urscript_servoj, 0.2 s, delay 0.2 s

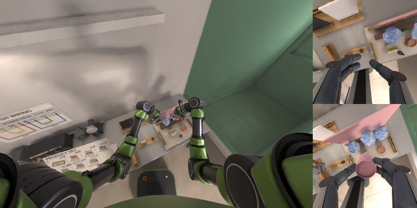R joints 7 4 115 44 -108 96, 508 -192 1122, 22 1 -98, 3 -100 -1, 35, tips 0 -26 145, 12 27 146, -12 27 147. L joints -22 12 96 36 -91 116, 504 -16 1061, 2 0 -100, -3 -100 -1, 19, tips 0 19 145, 12 -17 147, -12 -18 147. Torso joints 833. Base. Camera 108 -5 1830, 60 -4 -80, -6 -100 0
servoj([0.1165, 0.0746, 2.0135, 0.7713, -1.8815, 1.6726]) # right
rq_move(184) # right
set_thumb([0.000, -0.026, 0.145]) # right
set_index([0.012, 0.027, 0.146]) # right
set_middle([-0.012, 0.027, 0.147]) # right
servoj([-0.3792, 0.2067, 1.6774, 0.6363, -1.5844, 2.0197]) # left
rq_move(216) # left
set_thumb([0.000, 0.019, 0.145]) # left
set_index([0.012, -0.017, 0.147]) # left
set_middle([-0.012, -0.018, 0.147]) # left
set_torso([0.833])
set_base([0.000, 0.000, 0.0000])

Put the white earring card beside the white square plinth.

servoj([0.1164, 0.0742, 2.0153, 0.7714, -1.8822, 1.6733]) # right
rq_move(213) # right
set_thumb([0.000, -0.008, 0.138]) # right
set_index([0.012, 0.011, 0.142]) # right
set_middle([-0.012, 0.010, 0.142]) # right
servoj([-0.3095, 0.1053, 1.6834, 0.7068, -1.6360, 1.6468]) # left
set_thumb([0.000, 0.018, 0.145]) # left
set_middle([-0.012, -0.017, 0.147]) # left
set_base([0.000, 0.000, -0.0002])
